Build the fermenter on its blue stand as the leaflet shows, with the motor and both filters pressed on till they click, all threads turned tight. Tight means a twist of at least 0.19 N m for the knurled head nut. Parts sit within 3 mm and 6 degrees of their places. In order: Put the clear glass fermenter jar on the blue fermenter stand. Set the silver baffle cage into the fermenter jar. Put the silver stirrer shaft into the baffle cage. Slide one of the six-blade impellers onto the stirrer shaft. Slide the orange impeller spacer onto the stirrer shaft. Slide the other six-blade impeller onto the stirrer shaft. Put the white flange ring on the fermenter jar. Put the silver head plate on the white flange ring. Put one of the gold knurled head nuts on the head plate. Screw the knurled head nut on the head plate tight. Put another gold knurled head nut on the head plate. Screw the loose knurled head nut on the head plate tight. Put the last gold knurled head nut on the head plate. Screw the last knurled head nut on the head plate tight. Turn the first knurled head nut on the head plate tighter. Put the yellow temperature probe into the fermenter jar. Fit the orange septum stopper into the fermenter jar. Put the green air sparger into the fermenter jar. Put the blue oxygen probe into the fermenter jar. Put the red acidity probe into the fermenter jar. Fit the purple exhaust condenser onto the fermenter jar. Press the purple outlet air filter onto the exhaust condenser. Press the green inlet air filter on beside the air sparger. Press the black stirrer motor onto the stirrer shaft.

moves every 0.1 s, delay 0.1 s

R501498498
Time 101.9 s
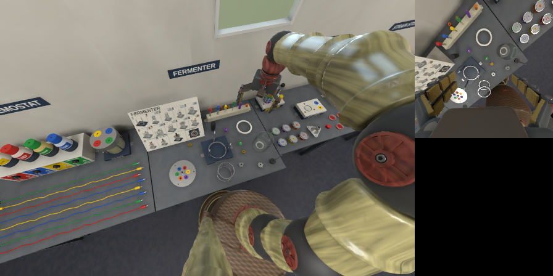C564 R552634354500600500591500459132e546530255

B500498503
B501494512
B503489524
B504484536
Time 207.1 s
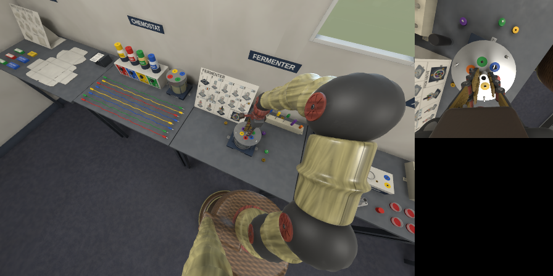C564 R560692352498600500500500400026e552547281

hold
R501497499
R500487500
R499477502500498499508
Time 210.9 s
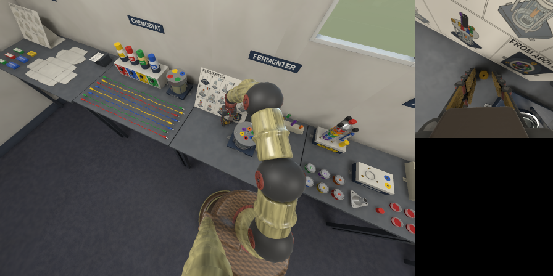C565 R533729392499600500600501507042e538585318

R501498498500500500475
hold
hold
hold
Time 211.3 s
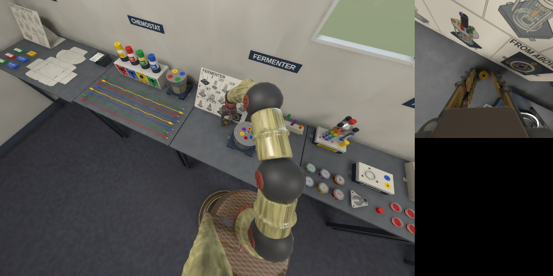C565 R533729392499600500600501507042e538585318

hold
hold
hold
hold
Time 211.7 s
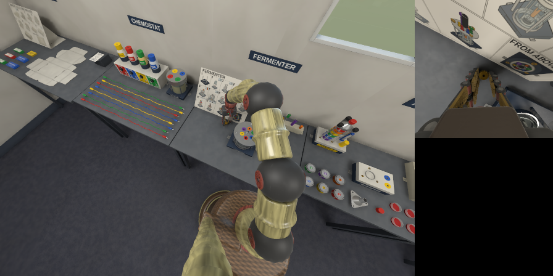C565 R533729392499600500600501507025e538585318

hold
hold
R500498499501500500490
hold
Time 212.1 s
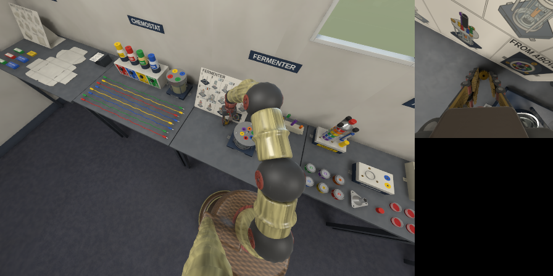C565 R533729392500600500600500507024e538585318

R500498499500500500500
hold
hold
hold
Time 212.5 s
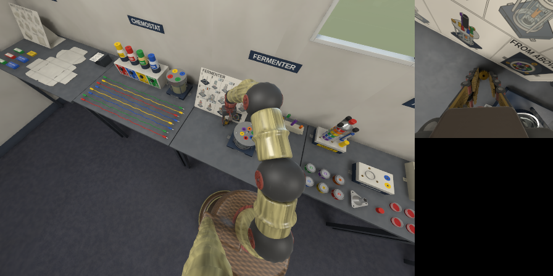C565 R533729393500600500600500507024e538585318

hold
R502487498500498500500
R504474496500494500500
R508460493500483500500
